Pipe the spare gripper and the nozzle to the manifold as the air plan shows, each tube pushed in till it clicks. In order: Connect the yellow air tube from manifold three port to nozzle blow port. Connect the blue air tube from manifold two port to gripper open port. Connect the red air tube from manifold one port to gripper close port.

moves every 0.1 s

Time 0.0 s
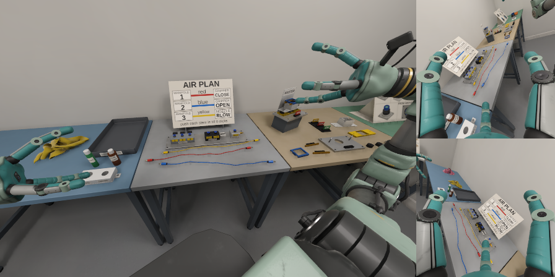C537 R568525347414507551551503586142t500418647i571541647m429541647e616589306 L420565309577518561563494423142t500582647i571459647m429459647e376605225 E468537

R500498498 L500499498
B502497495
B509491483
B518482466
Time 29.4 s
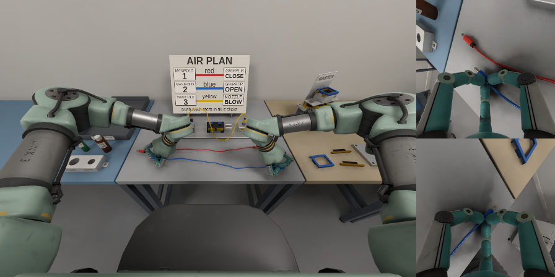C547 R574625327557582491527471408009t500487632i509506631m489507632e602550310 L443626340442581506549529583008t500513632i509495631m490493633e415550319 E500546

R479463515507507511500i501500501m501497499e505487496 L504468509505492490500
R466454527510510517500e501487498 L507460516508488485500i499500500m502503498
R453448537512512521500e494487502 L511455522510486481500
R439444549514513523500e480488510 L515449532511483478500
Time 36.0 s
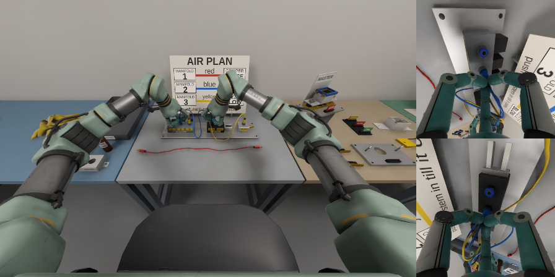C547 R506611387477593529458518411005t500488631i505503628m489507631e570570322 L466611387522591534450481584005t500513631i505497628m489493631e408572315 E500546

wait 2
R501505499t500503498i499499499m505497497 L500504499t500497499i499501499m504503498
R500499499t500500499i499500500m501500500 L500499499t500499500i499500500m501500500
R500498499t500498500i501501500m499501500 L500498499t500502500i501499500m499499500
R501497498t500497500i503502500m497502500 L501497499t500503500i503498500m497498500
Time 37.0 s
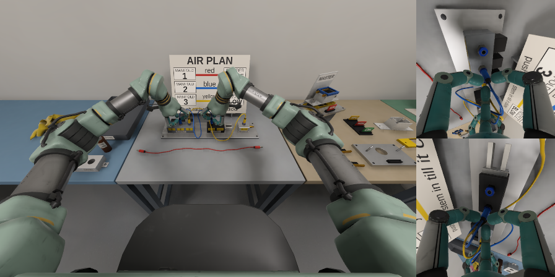C547 R506610385477593528458517411017t500481631i510506629m484509632e571568321 L466610385522592533450481585017t500519631i511494629m484491632e407570314 E500546

R509480492499498498500 L494479491499503502500i505497503
R513477489497494494500i503502502 L491477488498507506500i503498502
R520476485495489489500t500500501 L487476482495514512500i502499501
R526476481493484484500 L482476477493520518500
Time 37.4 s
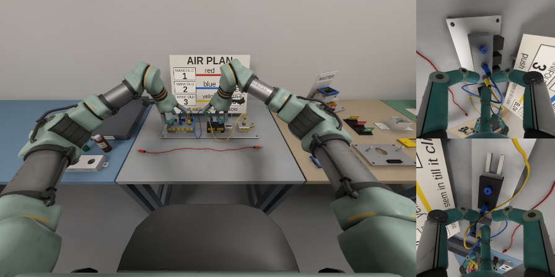C547 R510603382481595525464517408026t500479632i518510632m482511632e573562321 L463603382519594530457481588025t500521632i518490633m482490632e405564314 E500546

R534480476492480480500 L476480471491525522500
R540485472490477477500 L471485466491527524500
R545492469490476476500 L467492463490528525500
R548498468489476476500 L465498461490529526500
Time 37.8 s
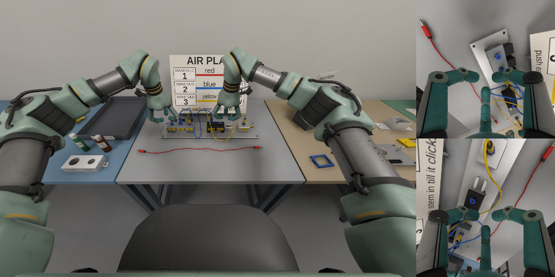C547 R521598375497599515487514402026t500479633i518510632m482511632e576549321 L455598373503598519485482597026t500521632i518490633m482490632e402551313 E500546

R549506467489477476500 L464506460489529526500
R550513467489477476500 L465513460489529526500
R547520468490476475500 L466520462489529526500
R544525471490476476500 L469525464489529526500
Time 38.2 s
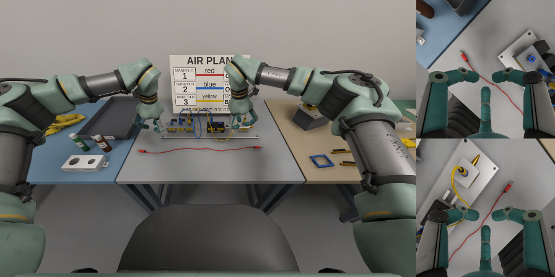C547 R539601363524597505519500402026t500479633i518510632m482511632e582542319 L441601359476597510525496597026t500521632i518490633m482490632e399543310 E500546

R538529474490477476500 L473529469490528525500
R532532479490479478500 L478531474490526524500
R524532484491481480500e488509505 L484531480492523521500
R517530488493483483500e486512506 L489529485492520518500
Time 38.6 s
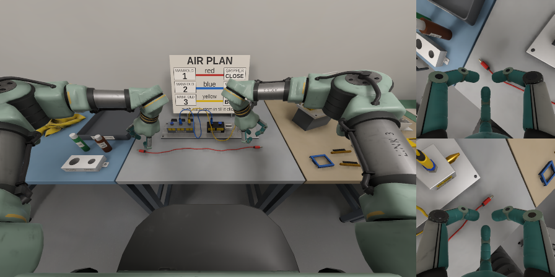C547 R551611356547588504541482410026t500479633i518510632m482511632e582541319 L432611350453588511552517584026t500521632i518490633m482490632e400541311 E500546

R510526492494487487500e485513506 L494525490494516514500
R506521494496491490500e487513505 L497521494496512510500
R503515496498495494500e490511504 L499515496498507506500
R501510497 L499510498
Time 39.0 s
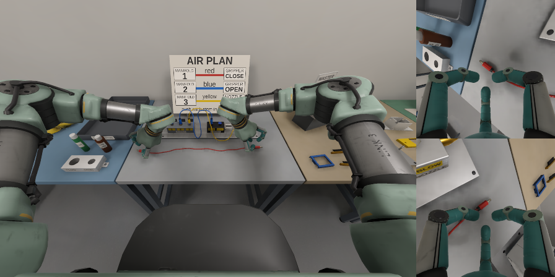C547 R554619354558581505548471417026t500479633i518510632m482511632e578545320 L430619348444582514561529574026t500521632i518490633m482490632e403543313 E500546

L500504498
R500502499
hold
hold
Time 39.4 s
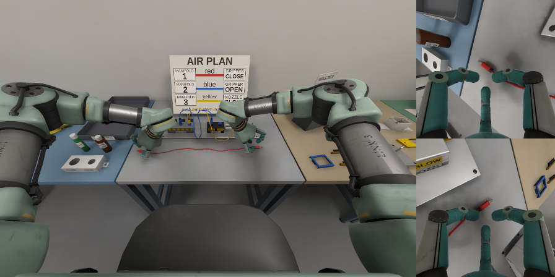C547 R554621354559581506549471418026t500479633i518510632m482511632e578546320 L430621348443581515561530573026t500521632i518490633m482490632e404544313 E500546

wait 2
R503500500 L498500501500499500500
R506502501500502500500 L495502502500498500500
R510506503500504500500 L491506505500496500500
R513510505500506500500 L488510506501495500500
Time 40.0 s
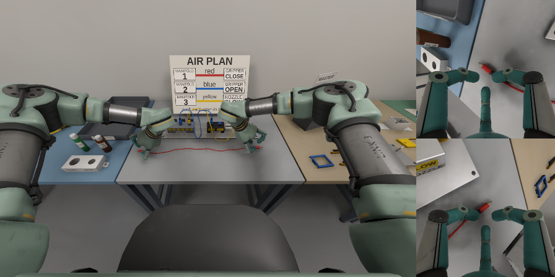C547 R555622355559581505547470417026t500479633i518510632m482511632e578547320 L428622349443581513560530574026t500521632i518490633m482490632e403545313 E500546

R513514505500506500500 L488514506501495500500e498516500
R511516504500505500500 L490516505501496500500e500517501
R507514501 L494515502e500516501
R504510500 L497511501e502513502
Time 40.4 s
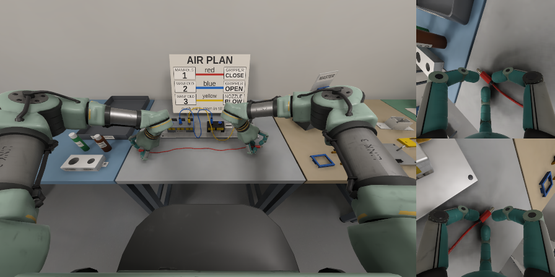C547 R559627356559581501542470414026t500479633i518510632m482511632e579551320 L425627351443581511556529577026t500521632i518490633m482490632e402549313 E500546

R501505499
hold
Lt500501501
Rt500499500 Lm499499501
hold
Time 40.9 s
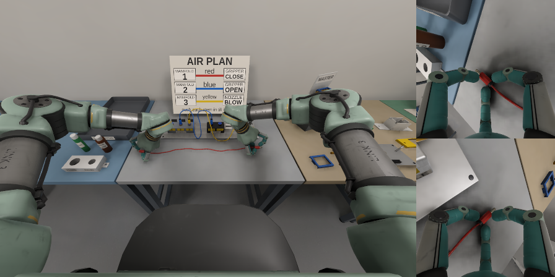C547 R559629357559581501542471414025t500479632i518510632m482511632e579552321 L425629351443581511556529578025t500521632i518490633m482490632e402551313 E500546

hold
Rt500505500i496498500m504498500 Lt500495500i496502500m504502500
R499501499 L501501498m504503500
Li496502500
R499501498t500504500i496498500m504497500 L502501498t500496500i496503500m504503500
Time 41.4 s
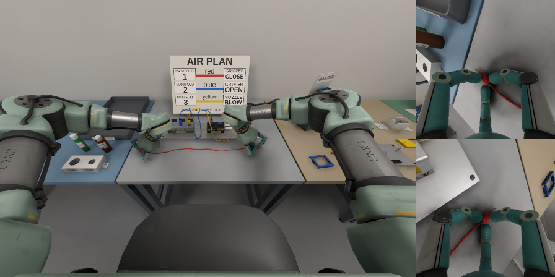C547 R559629357559581501542471414017t500485632i514508632m486509632e579553321 L425629351443581511556529578016t500516632i514492633m486491632e402552313 E500546

R499501498t500503501i496498501 Li496503500m504503500
Rt500503501m504497501 L502501498t500497500i496503500m504503500
Rt500504500i496497500m504497500 Lt500501500i495502500m501502500
Rt500500499i498499498m501499499 Lt500499499i497501498m502502498
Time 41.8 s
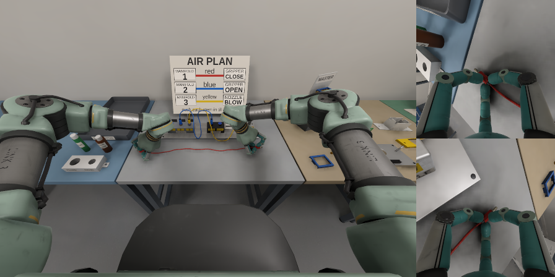C547 R558629357559581501542471414011t500487633i512507634m489507634e578553321 L425629351443581511556529578012t500514632i512493633m489493633e403552314 E500546

R500501498t500502497i495497496m503497496 Lt500498498i495502497m504503496
hold
R500498499i496498498 L500499499i496502498
R500495499t500502499i498499500 L500496499i497501499m503503497
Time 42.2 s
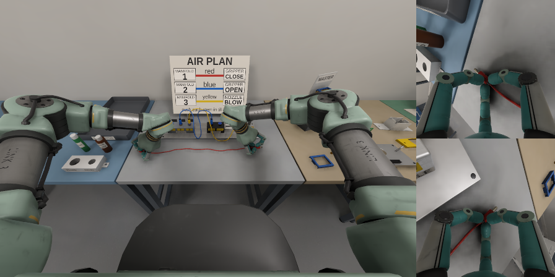C547 R558629357559581501542470414009t500487632i509505631m489507632e578553321 L425629351443581511556529578010t500514632i510494631m489492632e403552313 E500546

R499488500500500501500 L501490500i498501500
R497480501501501502500i501501501m502498498 L502484501500499500500i500500501m502503498
R493470503504504507500i502501501m501498499 L504475503502496496500t500498499i500501500m501502499
R489463506506508512500t500501499i500500499 L507467506505492490500
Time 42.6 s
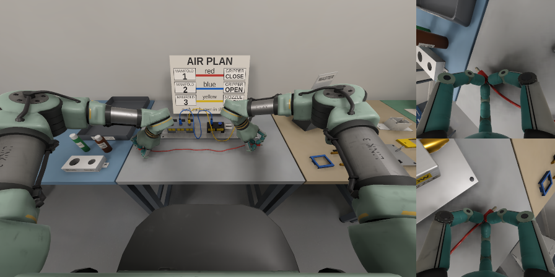C547 R558624357557582501542472413009t500487632i510506631m489507632e579549320 L426625351443582511555528578009t500514632i509495631m489493632e403549313 E500546

R481454512509512518500i499500499 L511460511507487484500
R473448517511515522500 L515454517509484481500
R464444523512517525500 L521449524510481478500
R459444527513518526500 L525446529511480476500
